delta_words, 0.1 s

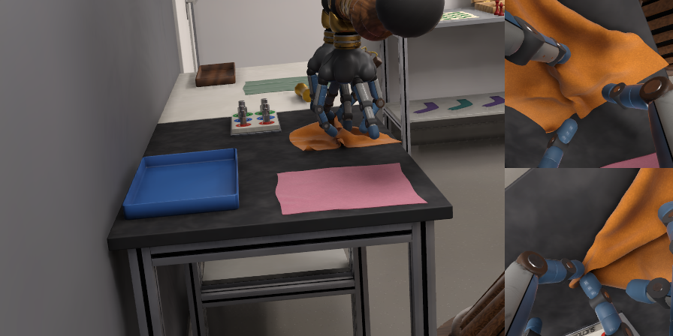R 156 422 1837, -14 99 0, -95 -13 -27, 0, tips 0 -21 176, 115 0 177, 0 -2 173, -116 0 177. L 179 411 1648, -5 100 -1, 97 5 26, 52, tips 0 36 179, 146 0 158, 0 -36 179, -145 0 158. Base. Camera 1255, -3 28 96, 100 9 0

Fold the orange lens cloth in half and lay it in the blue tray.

R right 0 tipaway 0t500504499i500500500m500495497 L left 1 down 1 away 3 cw 1 tipright 1t500500500i500500500m500500500r500500500 B500500500
